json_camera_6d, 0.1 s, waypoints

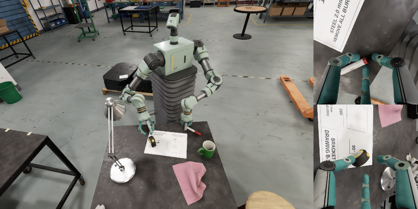R -52 193 1084, 32 94 11, -61 30 -73, 59, tips 0 -37 146, 32 19 146, -33 19 147. L 232 172 1222, 7 75 66, -77 -38 52, 34, tips 0 26 147, 22 -13 146, -21 -12 146. Camera 1819, -6 -75 -66
{"right": {"position": [-0.052, 0.193, 1.084], "rotation": [0.720, -0.170, -0.673, -0.614, 0.296, -0.732], "gripper": 0.059, "thumb": [0.000, -0.037, 0.146], "index": [0.032, 0.019, 0.146], "middle": [-0.033, 0.019, 0.147]}, "left": {"position": [0.232, 0.172, 1.222], "rotation": [-0.639, 0.541, -0.547, -0.766, -0.385, 0.515], "gripper": 0.034, "thumb": [0.000, 0.026, 0.147], "index": [0.022, -0.013, 0.146], "middle": [-0.021, -0.012, 0.146]}}

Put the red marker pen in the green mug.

{"right": {"position": [-0.051, 0.192, 1.085], "rotation": [0.720, -0.171, -0.672, -0.613, 0.296, -0.732], "gripper": 0.059, "thumb": [0.000, -0.037, 0.146], "index": [0.033, 0.019, 0.146], "middle": [-0.033, 0.019, 0.147]}, "left": {"position": [0.232, 0.175, 1.225], "rotation": [-0.647, 0.535, -0.543, -0.760, -0.389, 0.521], "gripper": 0.033, "thumb": [0.000, 0.026, 0.147], "index": [0.022, -0.013, 0.147], "middle": [-0.022, -0.013, 0.147]}}
